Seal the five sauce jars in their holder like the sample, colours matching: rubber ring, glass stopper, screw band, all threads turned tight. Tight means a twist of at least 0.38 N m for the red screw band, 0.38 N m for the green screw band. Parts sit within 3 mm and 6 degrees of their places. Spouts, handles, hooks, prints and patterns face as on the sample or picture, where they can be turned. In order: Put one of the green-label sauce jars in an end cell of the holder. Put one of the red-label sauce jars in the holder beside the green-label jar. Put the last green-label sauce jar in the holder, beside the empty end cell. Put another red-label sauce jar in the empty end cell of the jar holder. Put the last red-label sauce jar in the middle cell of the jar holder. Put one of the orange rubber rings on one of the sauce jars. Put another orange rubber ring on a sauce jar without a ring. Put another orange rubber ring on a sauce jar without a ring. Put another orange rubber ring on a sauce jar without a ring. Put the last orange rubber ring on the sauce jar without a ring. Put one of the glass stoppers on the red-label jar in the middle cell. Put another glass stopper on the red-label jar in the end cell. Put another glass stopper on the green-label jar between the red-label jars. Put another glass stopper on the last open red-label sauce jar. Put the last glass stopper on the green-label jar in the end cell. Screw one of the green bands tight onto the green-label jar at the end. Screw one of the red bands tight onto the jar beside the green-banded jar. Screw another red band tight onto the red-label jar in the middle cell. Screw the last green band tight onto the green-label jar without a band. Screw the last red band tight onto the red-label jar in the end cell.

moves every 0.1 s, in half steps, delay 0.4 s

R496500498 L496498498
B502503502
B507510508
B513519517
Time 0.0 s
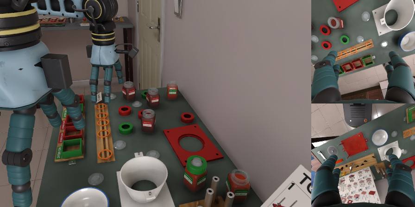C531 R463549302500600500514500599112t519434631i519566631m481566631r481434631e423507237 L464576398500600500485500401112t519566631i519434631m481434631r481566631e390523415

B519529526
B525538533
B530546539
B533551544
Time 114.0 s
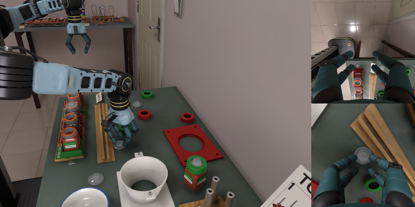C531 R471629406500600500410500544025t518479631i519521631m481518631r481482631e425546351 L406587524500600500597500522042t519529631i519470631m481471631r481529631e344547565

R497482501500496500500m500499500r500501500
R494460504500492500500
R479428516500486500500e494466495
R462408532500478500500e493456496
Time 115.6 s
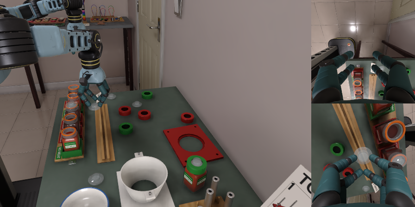C531 R441604434501600499400501505025t519479631i519521631m481508627r481492627e427532360 L406587524500600500597500522042t519529631i519470631m481471631r481529631e344547565

R405494583502470501500
R416514570502474501500
R440528548501482503500
R463534529502488501500
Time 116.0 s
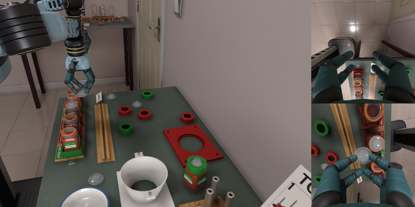C531 R426598448501600499401501488025t519479631i519521631m481508627r481492627e428528373 L406587524500600500597500522042t519529631i519470631m481471631r481529631e344547565

R482526513
R492516503
hold
hold
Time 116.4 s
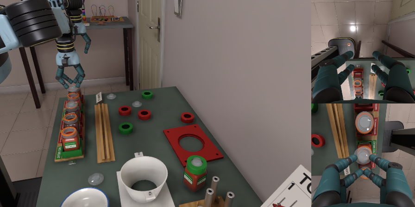C531 R416601457500600499403500477025t519479631i519521631m481508627r481492627e429528383 L406587524500600500597500522042t519529631i519470631m481471631r481529631e344547565

hold
R496482503 L491494522
R496468513499500502500e494484513 L485488548
R487466545e491484545 L479486570
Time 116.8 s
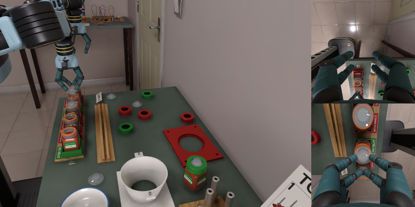C531 R414603458500600500403500475025t519479631i519521631m481508627r481492627e430530385 L406587524500600500597500522042t519529631i519470631m481471631r481529631e344547565

R480476577e488492579 L475488577
R473496594500502500500e486504596 L479500565
R474510592 L486510547
R479520570 L492512525
R487524545
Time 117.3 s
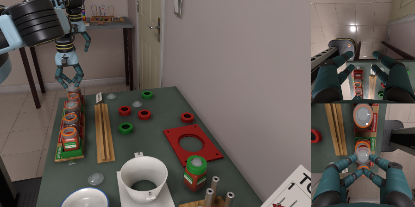C531 R413600461500600500403500475025t519479631i519521631m481508627r481492627e429528390 L405586531500600500598500522042t519529631i519470631m481471631r481529631e337547566

R492520521 L497502501
R496512509
hold
hold
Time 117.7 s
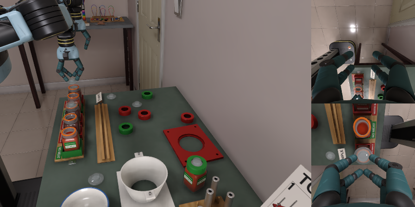C531 R410600474499600499403499476025t519479631i519521631m481508627r481492627e427529401 L403587538500600500597500522042t519529631i519470631m481471631r481529631e333547566

hold
hold
R500506496
R501514494501500498500
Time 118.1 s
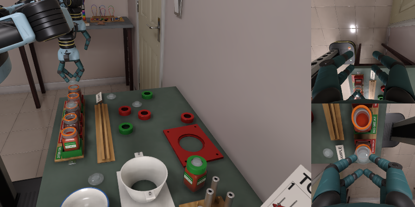C531 R410603477500600499403499476025t519479631i519521631m481508627r481492627e426531405 L402587539500600500597500522042t519529631i519470631m481471631r481529631e333548566

R500520496
R500522496
R497520496
R497516496
hold
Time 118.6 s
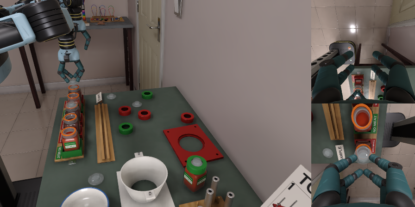C531 R410604477500600500403500476025t519479631i519521631m481508627r481492627e427532404 L402587539500600500597500522042t519529631i519470631m481471631r481529631e333548566

R499504497
hold
hold
hold
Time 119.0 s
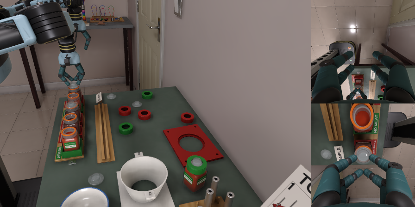C531 R410607477500600500403500476025t519479631i519521631m481508627r481492627e427533405 L402587539500600500597500522042t519529631i519470631m481471631r481529631e333548566

Rt500508497i500487495m500501500r500499500
R499494497502500501500t500500499i500496498m500511503r500489503
R499482497t500491500i500508500m500521504r500479504
R500466491502504501500t500488501i500512501m500523504r500477504
R507458468500512500500i500513501e502474470
R512456439500522500500e505464440
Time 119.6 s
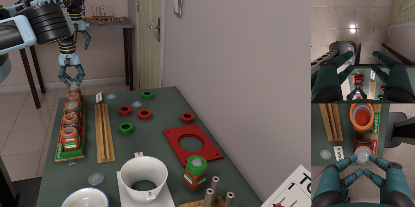C531 R410608477500600500403500476025t519479631i519521631m481508627r481492627e427533405 L402587539500600500597500522042t519529631i519470631m481471631r481529631e333548566

R519466413500530500500t500498500r500496500
R523478400499534502500i500501500
R523492400499532502500
R520504410497528501500
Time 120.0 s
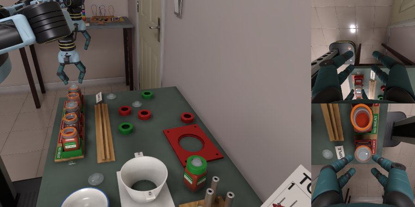C531 R410603475500600501402500479047t519468631i519531631m481531631r481470631e427530400 L402588539500600500597500522042t519529631i519470631m481471631r481529631e333548566

R516512432
R510518453498510499500
hold
hold
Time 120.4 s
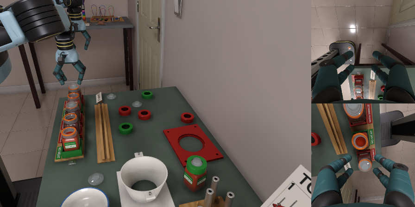C531 R414600461500600501400500496050t519467631i519533631m481532631r481467631e429527385 L402587539500600500597500522042t519529631i519470631m481471631r481529631e333548566

hold
hold
hold
R499500497
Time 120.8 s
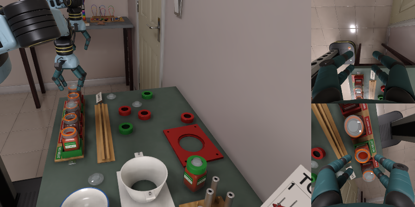C531 R416602454500600500400500502050t519467631i519533631m481533631r481467631e429528380 L402587539500600500597500522042t519529631i519470631m481471631r481529631e332548566

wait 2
R497512496
R498526495e502506505
R498542495e504512509
R498548495
R499540497
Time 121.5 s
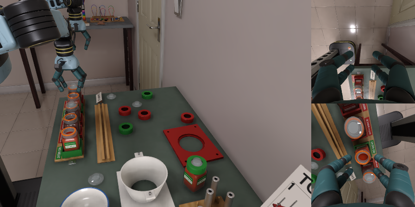C531 R416603453500600500400500502050t519467631i519533631m481533631r481467631e429528380 L402587539500600500597500522042t519529631i519470631m481471631r481529631e332548566

R499528497
R498516499500500500500
hold
hold
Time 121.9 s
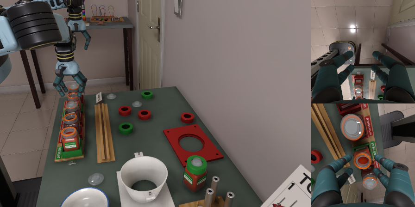C531 R416609453500600500400500502050t519467631i519533631m481533631r481467631e430529381 L402587539500600500597500522042t519529631i519470631m481471631r481529631e332548566

hold
hold
Rt500507500i500495500m500495500r500505500
R499498497
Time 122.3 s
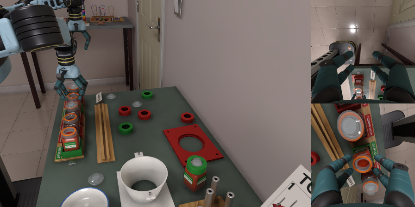C531 R416612453500600500400500502050t519467631i519533631m481533631r481467631e430531382 L402587539500600500597500522042t519529631i519470631m481471631r481529631e332548566

Rt500507500m500495500
Rt500506500i500496500m500495500r500504500
Ri500496500m500495500r500504500
Rt500502500i500496500m500495500r500504500
Ri500496500r500504500
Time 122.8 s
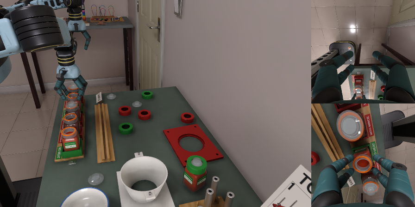C531 R416612453500600500400500502039t519474631i519529631m481528632r481471631e430531382 L402587539500600500597500522042t519529631i519470631m481471631r481529631e332548566

Rr500503500
Rm500498499
Rt500501499
Rm500498499
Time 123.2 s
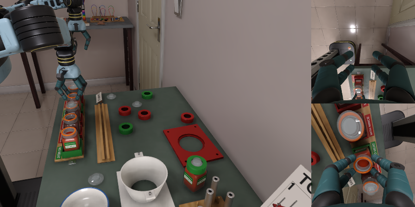C531 R416612453500600500400500502031t519477631i519525631m481524632r481475631e430531382 L402587539500600500597500522042t519529631i519470631m481471631r481529631e332548566

Rt500502499m500497499
hold
Rm500496499
Rt500496500i500503500m500503500r500497500
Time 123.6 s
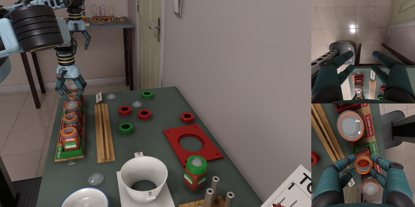C531 R416612453500600500400500502030t519477631i519523631m481523631r481477631e430531382 L402587539500600500597500522042t519529631i519470631m481471631r481529631e332548566

Rt500495500
Rt500495500r500497500
Rt500497500i500503500m500504500r500497500
Rm500503500
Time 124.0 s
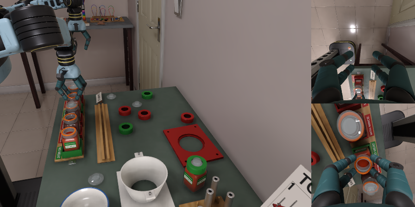C531 R416612453500600500400500502031t519477631i519524631m481523631r481476631e430531382 L402587539500600500597500522042t519529631i519470631m481471631r481529631e332548566

hold
hold
hold
hold
hold
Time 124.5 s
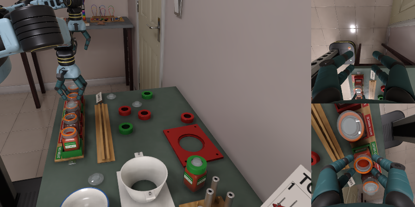C531 R416612453500600500400500502040t519472631i519528631m481528631r481472631e430531382 L402587539500600500597500522042t519529631i519470631m481471631r481529631e332548566

R496488498t500496501i500504500m500504500r500496500
R496474498
R496454498t500497500
R499444497
R499452497
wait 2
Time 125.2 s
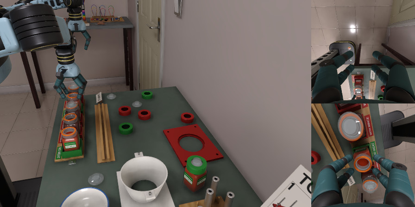C531 R415609453500600500400500502046t519468631i519531631m481531631r481469631e430530382 L402587539500600500597500522042t519529631i519470631m481471631r481529631e332548566

hold
hold
hold
R503484490 L515508478500498500500t500495500i500505500m500505500r500495500
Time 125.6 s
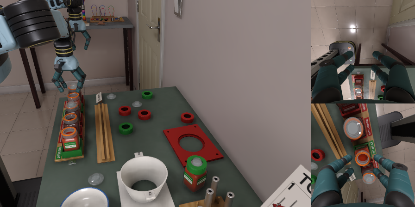C531 R415603453500600500400500502047t519468631i519532631m481532631r481469631e429528380 L402587539500600500597500522042t519529631i519470631m481471631r481529631e332548566

R507468477501502498500e491482473 L532520458499496502500
R520456447e486480437 L554532433499494502500t500495500i500505500r500495500
R533454416e480484405 L568540418500492500500i500504499m500503499r500497499
R541458391500502500500e474496382 L575544408501490498500t500493498i500512497m500511497r500489497
R544462379e466504371 L578546405501490498500t500497499i500505499m500505499r500495499e610506476
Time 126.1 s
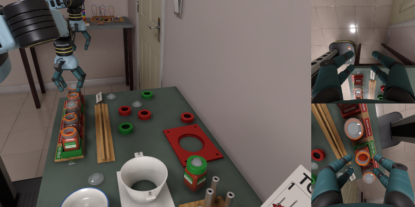C531 R416601452500600500400500502047t519468631i519532631m481532631r481469631e429527379 L404589537500600500597500523036t519525631i519473631m481474631r481526631e335548566

R544466375499504502500e457514371 L578548405499490497500t500501501i500499501m500499501r500502501e612508468
R547470374e449520374 L578548405499490497500r500505502e611510461
R548472372e441526381 L578548405499490497500t500503501e611514452
R548472372498502499500 L579548403501490498500
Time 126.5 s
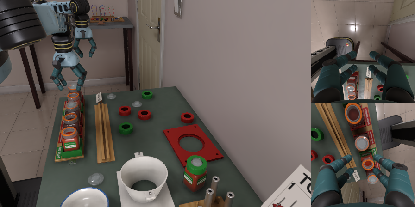C531 R422594438501600501400501503047t519468631i519532631m481532631r481468631e425525363 L415595524499600500596501528021t519519630i519482630m481481629r481518629e351549564

R548472372498502499500 L578550405501490498500
R547474374498504499500 L578550405499490497500
R544482381 L578550405499490497500
R537488393 L577552409499490497500
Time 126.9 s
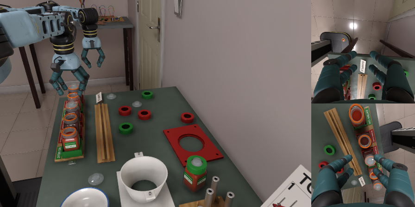C531 R429590419500600501400500505047t519468631i519532631m481532631r481468631e416529343 L428603510499600500595501533029t519523631i519478631m481478631r481522631e368551557

R529500419497502501500 L570552417499490497500
R520508443 L561550427
R510510467 L545544446499494497500
R504506484 L529536465
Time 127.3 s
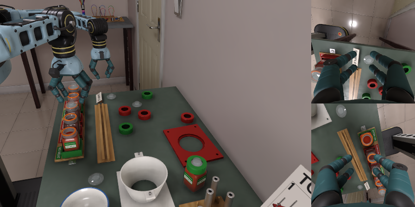C531 R436586403500600501400500506047t519468631i519532631m481532631r481468631e408534332 L438610497499600500593501537029t519523631i519478631m481477631r481523631e380553549

L515524483
hold
L501504498
hold
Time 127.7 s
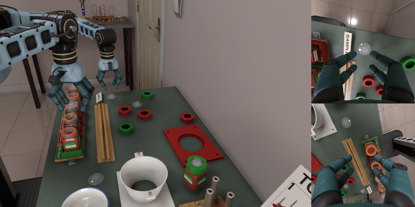C531 R439588393500600501400500507047t519468631i519532631m481532631r481468631e402539326 L448618485499600500591501541029t519523631i519478631m481477631r481523631e391558536

hold
hold
hold
R496498503 L498500504
R498498504
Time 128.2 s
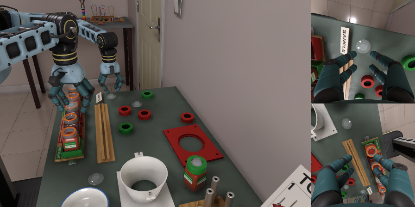C531 R439588393500600500400500507047t519468631i519532631m481532631r481468631e402539326 L449620484500600500591500541029t519523631i519478631m481477631r481523631e392558535

hold
R498498504 L496498503
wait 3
L497516501
L499534502
L497550501
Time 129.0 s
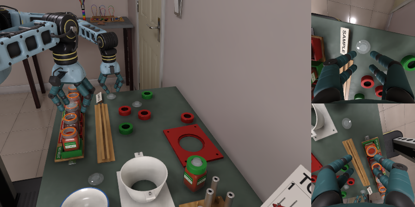C531 R439587394500600500400500507047t519468631i519532631m481532631r481468631e402539327 L449620485500600500591500541029t519523631i519478631m481477631r481523631e391558535

L497554501
L496544503
L497530501
hold
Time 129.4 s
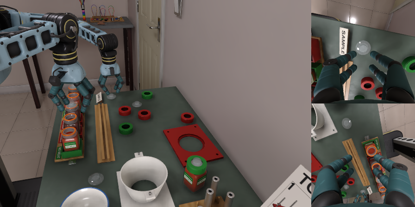C531 R439587394500600500400500507047t519468631i519532631m481532631r481468631e402539327 L449624485500600500591500541029t519523631i519478631m481477631r481523631e391560535

hold
hold
Lt500494500i500506500m500505500r500494500
Lt500496499i500503499m500503499r500497499
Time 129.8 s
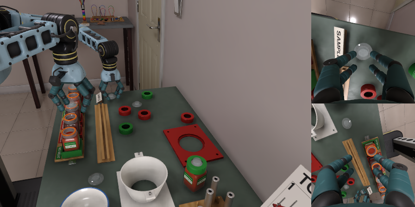C531 R439587394500600500400500507047t519468631i519532631m481532631r481468631e402539327 L449629485500600500591500541029t519523631i519478631m481477631r481523631e391563534

Lt500494498i500509497m500508498r500491497
L499502502500500500500t500491497i500515495m500513496r500487495
Lt500489496i500517494m500513495r500486495
Lm500509497r500491497
L497498501
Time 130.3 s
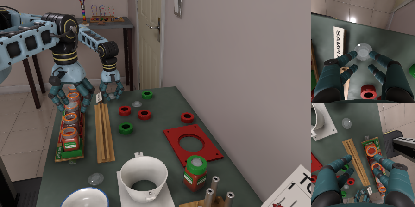C531 R439587394500600500400500507047t519468631i519532631m481532631r481468631e402539327 L449629485500600500591500541026t519521631i519479631m481480630r481519631e391563534

L497480501500502500500
L495456497
L483422485501506498500
L469400469501508498500
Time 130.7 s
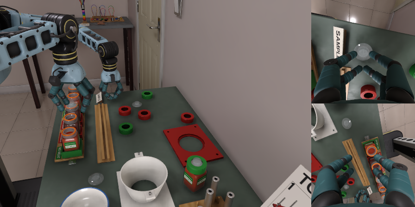C531 R439587394500600500400500507047t519468631i519532631m481532631r481468631e402539327 L449629485500600500591500541026t519521631i519479631m481492627r481507626e391563534

L449396446500512500500
L432406426502512501500
L417426410501514503500e517464479
Re501492503 L409442399502514501500e519472471
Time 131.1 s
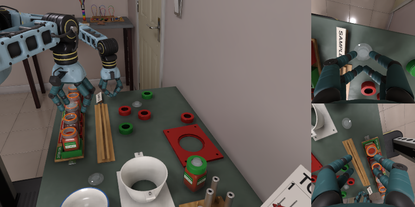C531 R439587394500600500400500507047t519468631i519532631m481532631r481468631e402539327 L448623484500600500592500539026t519521631i519479631m481493627r481507627e391559535

L403456394499514502500
L401464393499514502500
L407472400499512502500
L417480412499510502500
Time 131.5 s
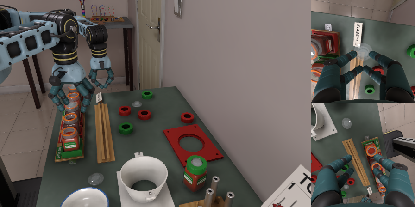C531 R439587394500600500400500507047t519468631i519532631m481532631r481468631e402539327 L438609473500600501594499533026t519521631i519479631m481493627r481507627e393553533

L435492432499508502500
L452504452
L471508472
hold
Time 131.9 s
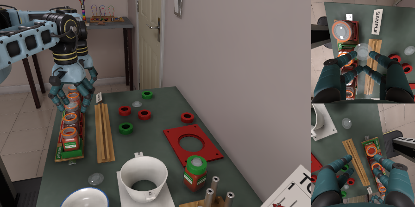C531 R439587394500600500400500507047t519468631i519532631m481532631r481468631e402538327 L424603457501600501596499527026t519521631i519479631m481493627r481507627e397551526

hold
hold
hold
L497504501498500499500
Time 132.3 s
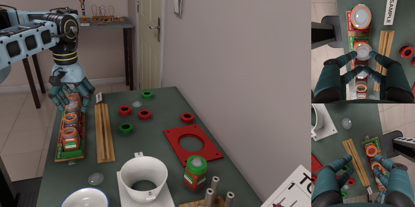C531 R439587394500600500400500507047t519468631i519532631m481532631r481468631e402538327 L417603449500600501597500524026t519521631i519479631m481493627r481507627e399552522

L496510503
L496516503
L496520503
L497520501
L497516501
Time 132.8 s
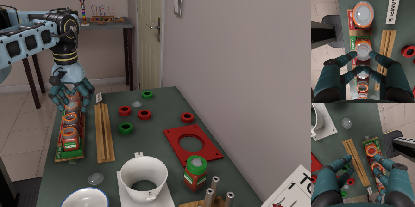C531 R439587394500600500400500507047t519468631i519532631m481532631r481468631e402538327 L417604448500600500597500524026t519521631i519479631m481493627r481507627e399552522

L497510501
hold
hold
hold
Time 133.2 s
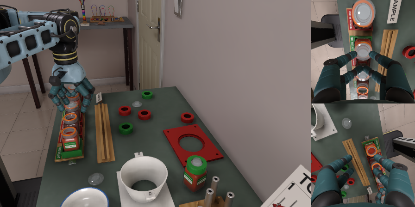C531 R439587394500600500400500507047t519468631i519532631m481532631r481468631e402538327 L417607449500600500597500524026t519521631i519479631m481493627r481507627e399553523

Lt500490497m500501500r500499500
L497494501t500493498i500512496m500497501r500504501
L498478504498498499500t500499500i500503499m500488503r500512503
L503460513t500504500i500496500m500483504r500517504
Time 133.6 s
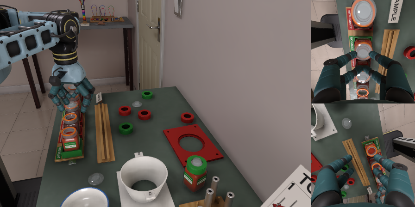C531 R439587394500600500400500507047t519468631i519532631m481532631r481468631e402538327 L417608448500600500597500524026t519521631i519479631m481493627r481507627e398554523

L522456542498492499500t500505500i500495500m500485503r500515503
L540462576500488500500
L557482605500484500500
L566502620500482500500i500499500
L567516625500480500500
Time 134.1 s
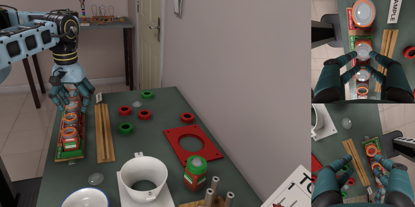C531 R439588393500600500400500507047t519468631i519532631m481532631r481468631e402538327 L417605449500600500597500525028t519523631i519478631m481481630r481519630e398552524

L569524626501480498500
L568526628503480499500
L568528628503482499500
L566530627503482499500
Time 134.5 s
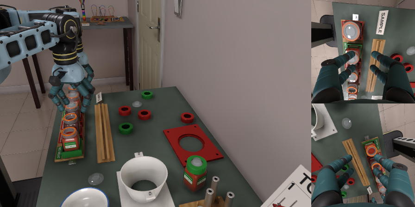C531 R439587394500600500400500507047t519468631i519532631m481532631r481468631e402538327 L426602464500600499594500533035t519526631i519474631m481475631r481525631e392552535

L567532625501482498500
L567534625501480498500
L566536622501480498500
L560542613501482498500
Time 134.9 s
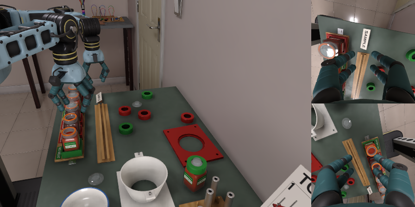C531 R439587394500600500400500507047t519468631i519532631m481532631r481468631e402538327 L437606483500600499591501542035t519526631i519474631m481475631r481525631e386553542

L551548595501484498500
L536548567
L522542542
L510530521
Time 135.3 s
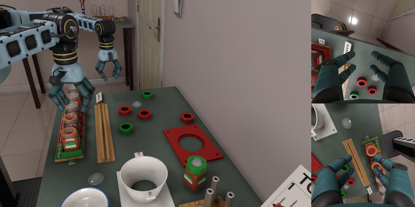C531 R439587394500600500400500507047t519468631i519532631m481532631r481468631e402538327 L448611502500600499586501551035t519526631i519474631m481475631r481525631e384555545

hold
hold
hold
hold
